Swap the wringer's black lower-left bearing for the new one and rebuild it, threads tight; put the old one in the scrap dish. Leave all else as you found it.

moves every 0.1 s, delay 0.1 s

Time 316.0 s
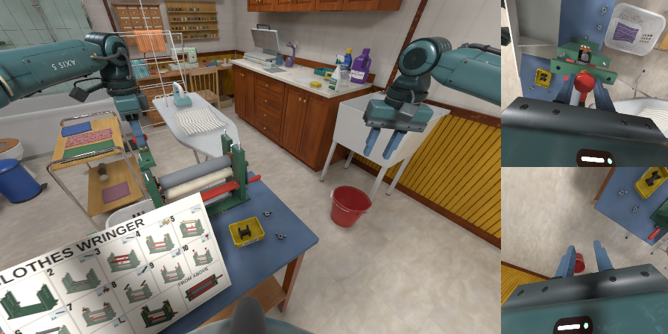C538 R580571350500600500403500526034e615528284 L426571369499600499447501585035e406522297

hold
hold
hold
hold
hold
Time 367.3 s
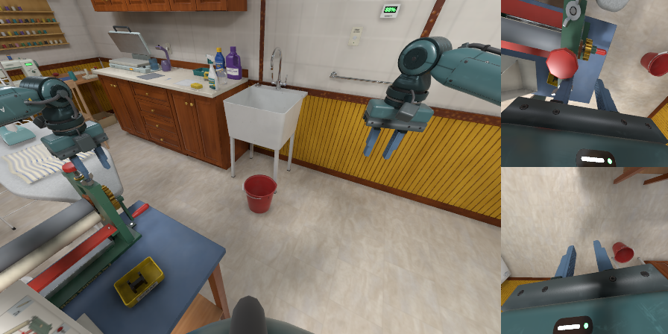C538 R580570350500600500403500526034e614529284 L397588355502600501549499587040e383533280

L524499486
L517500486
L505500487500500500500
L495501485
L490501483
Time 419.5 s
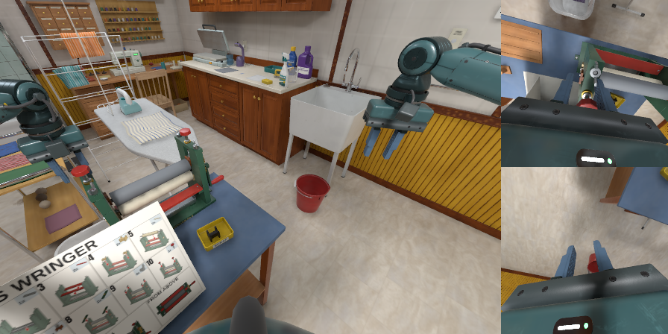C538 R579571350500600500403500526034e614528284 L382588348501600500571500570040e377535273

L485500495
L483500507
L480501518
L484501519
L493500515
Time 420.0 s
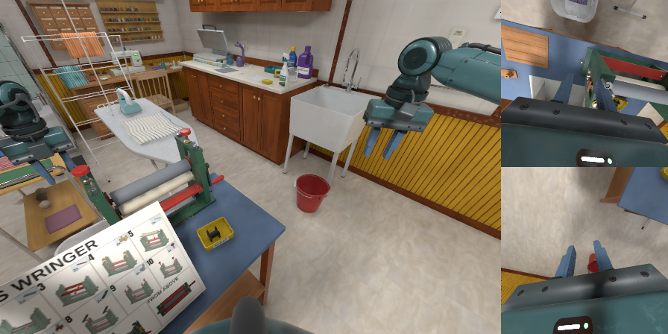C538 R579570350500600500403500526034e614528284 L374589352501600499571500570040e381536278

L504499514
L512499515
L512500512
hold
hold
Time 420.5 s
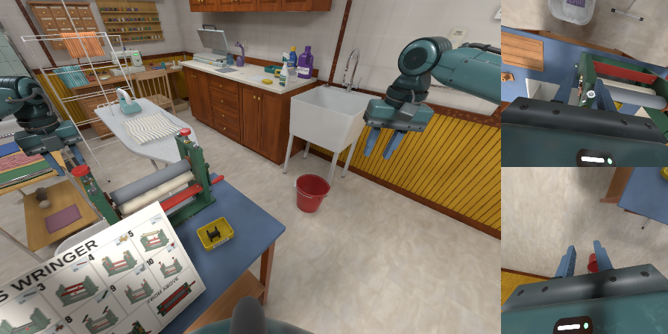C538 R580571350500600500403500526034e614528284 L377589358501600499571500570040e386536284

hold
hold
hold
L505500500
L511500498
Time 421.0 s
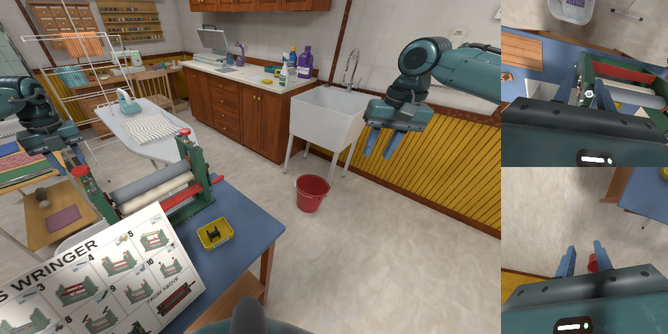C538 R580570350500600500403500526034e614528284 L377589358501600500571500570040e386536284

L517500490e490496486
L521500482e485494480
L515500481e486499480
L504500485e490501486
L493500486
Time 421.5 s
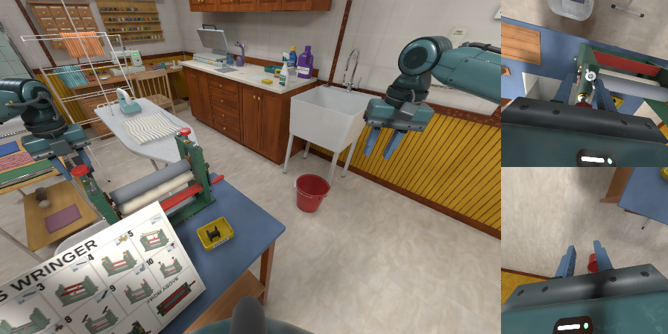C538 R579570350500600500403500526034e614528285 L384588351500600500571500570040e379534276

L486500486
L485500491
L486500498
L483501510
L480501519
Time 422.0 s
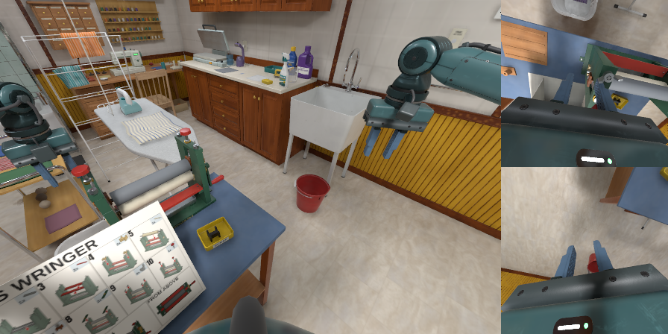C538 R580570350500600500403500526034e614528285 L378588348501600500571500570040e378535274

L486501519
L496500515
L507500514
L514499515
L515500510
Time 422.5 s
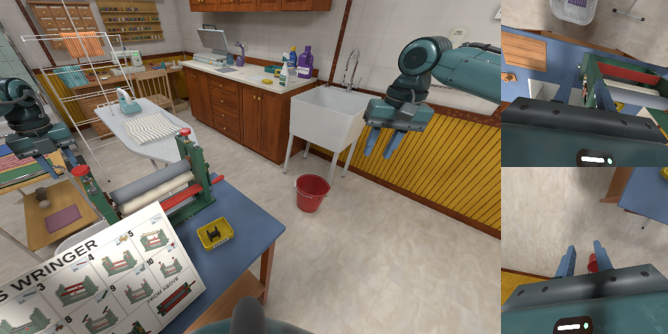C538 R580570350500600500403500526034e614528285 L375589357501600499571500570039e385535283

L514500502
L517500490
L519500483501500500492
L510500492
L498500506499500499490
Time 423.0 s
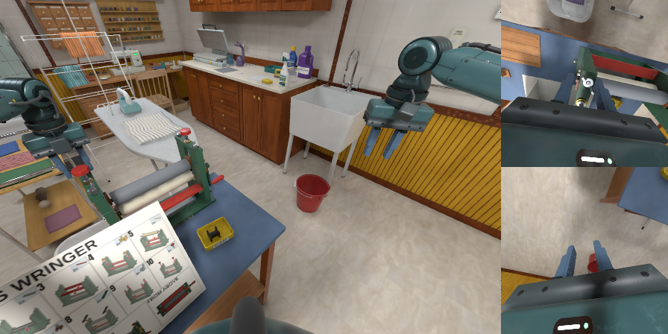C538 R580570350500600500403500526034e614528285 L383589354500600501571499570031e381535279

L497500510
L500501506500500500500
hold
hold
hold
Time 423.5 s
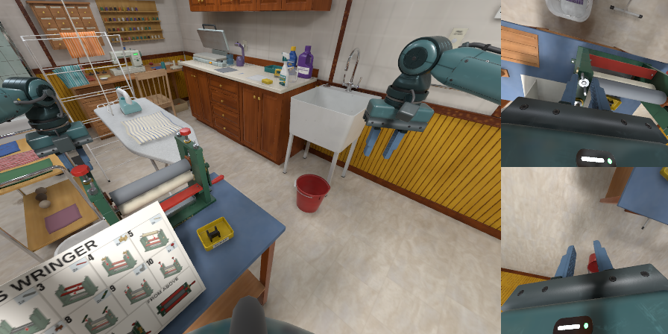C538 R580570350500600500403500526034e614528285 L383589357501600500571500570024e384535282

L500500500500500500476
hold
hold
hold
L500499500500504500500
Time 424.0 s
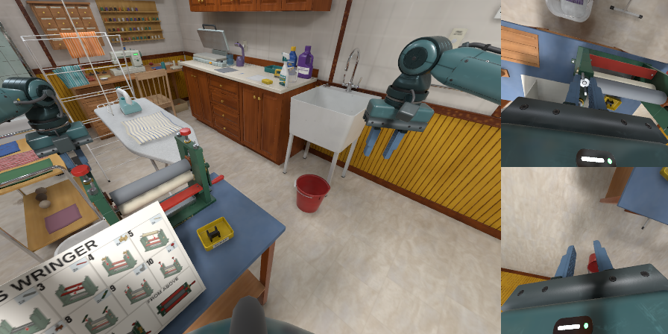C538 R580570350500600500403500526034e614528284 L383589357501600500571500570016e384535282

L500499500500512500500
L500499500500518500500
L500499500500519500500
L500499500500519500500
L500499500500519500500
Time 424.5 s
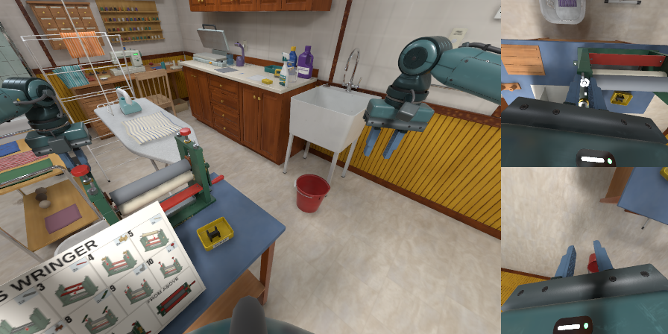C538 R580570350500600500403500526034e614528284 L383589357501600500587499549015e384535281

L500499500499519500500
L500499500499519500500
L500499500500519500500
L500499500500520500500
L500499500500520500500
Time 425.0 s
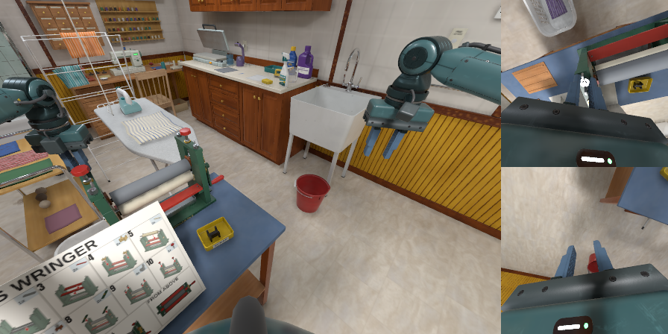C538 R580570350500600500403500526034e614528284 L383589357501600500599499512016e384536282

L500499500500520500500
L500499500500518500500
L500499500500513500500
L500499500500509500500
L500499500500508501500
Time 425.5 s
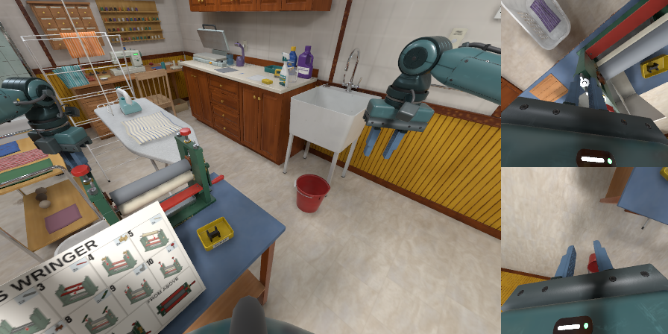C538 R580570350500600500403500526034e614528284 L383589357501600500599499487016e384536282

L500499500500508501500
L500500500500499500500
hold
hold
hold
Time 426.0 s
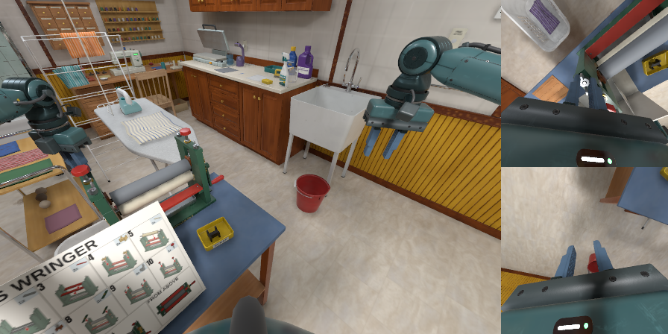C538 R580570350500600500403500526034e614528284 L383589357501600500599499485016e384536282

hold
L500500500500500500514
hold
hold
hold
L500499500
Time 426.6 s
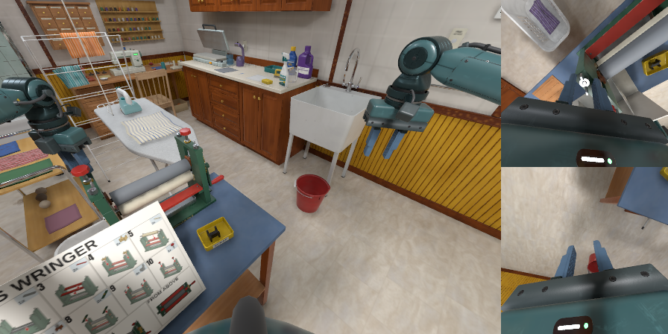C538 R580570350500600500403500526034e614528284 L383589357501600500599499485030e384536282

L500491500
L500481500
L498478502
L495479505
L498479504
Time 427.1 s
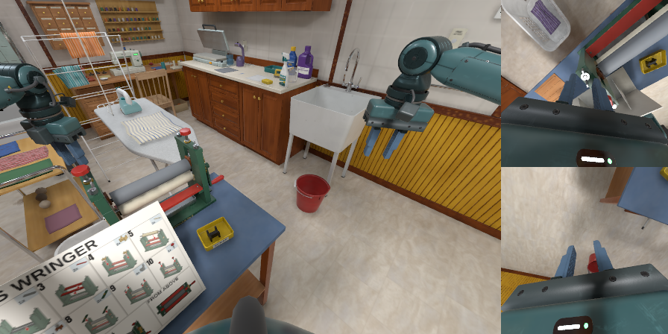C538 R580570350500600500403500526034e614528285 L382580358501600500599499485030e385533283

L504477499
L516478488
L527479478500500500509
L534483471
L538488468500500500521
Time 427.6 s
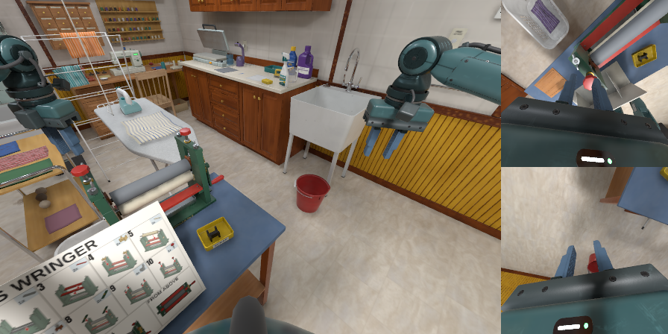C538 R580570350500600500403500526034e614528285 L392569350501600500599499485039e381529277

L540491466
L541493466500500500514
L540495466
L541497465499499499513e495497490
L540498465499499499500e497494492
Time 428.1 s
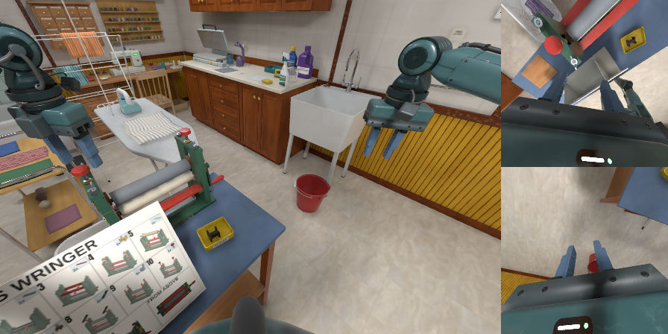C538 R580570350500600500403500526034e614528284 L414565331500600500599500485070e376529268

L539498466499500499509e498496495
L534499470
L527500477
L516500487500500500500
hold
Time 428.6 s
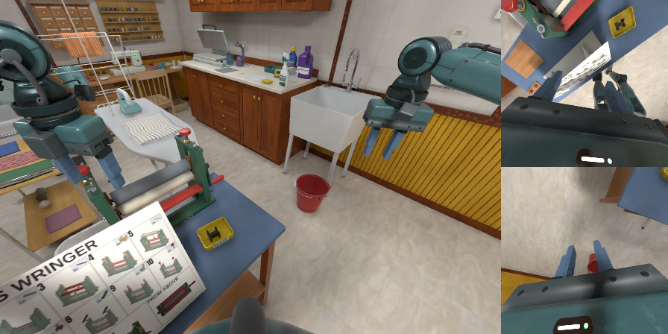C538 R579570350500600500403500526034e614528285 L430564317499600500599501485079e376527267

hold
L500501500
hold
hold
hold
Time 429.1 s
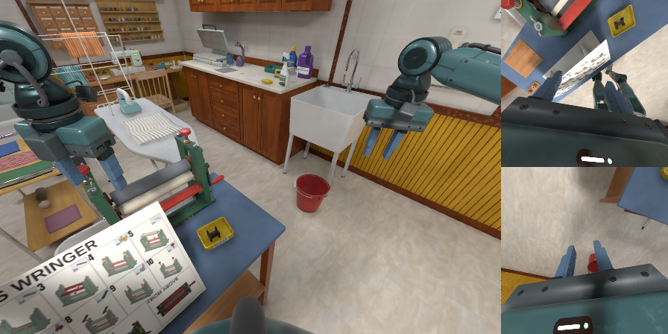C538 R580570350500600500403500526034e614528284 L430564317500600500599500485079e376527267

L500500500
hold
hold
hold
hold
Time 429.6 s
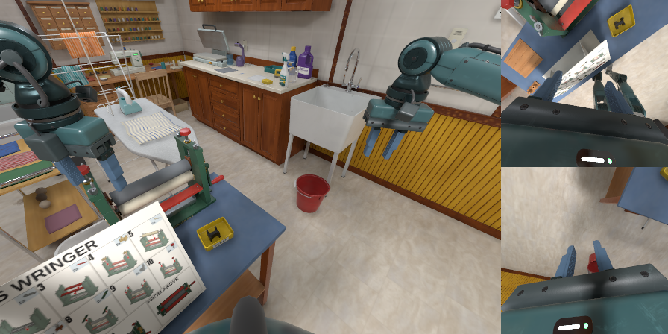C538 R580570350500600500403500526034e614528284 L430564316500600500599500485079e376527267

done
